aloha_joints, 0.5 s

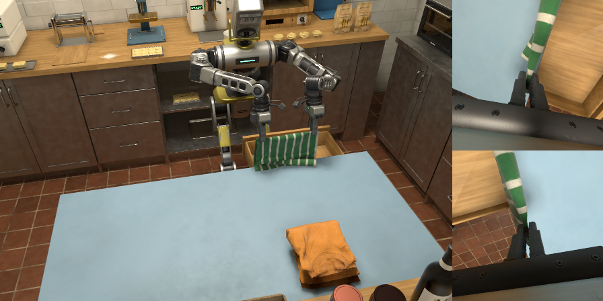R joints 106 11 -103 65 -84 78 -37, 582 -42 975, 27 0 -96, 96 1 27, 7. L joints 78 28 -55 78 -119 104 -50, 578 182 973, 26 1 -96, -96 -2 -26, 8. Torso joints 348. Base. Camera 1832 -397 1932, -78 12 -62, 18 98 -2
[1.363, 0.484, -0.967, 1.363, -2.076, 1.816, -0.865, 0.07, 1.857, 0.185, -1.805, 1.138, -1.459, 1.369, -0.641, 0.06, 0.348, 0.000, 0.000, 0.000]

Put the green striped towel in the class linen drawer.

[1.375, 0.674, -1.029, 1.506, -1.939, 1.788, -0.859, 0.04, 1.868, 0.112, -1.794, 1.190, -1.451, 1.379, -0.509, 0.04, 0.347, 0.000, 0.000, 0.000]
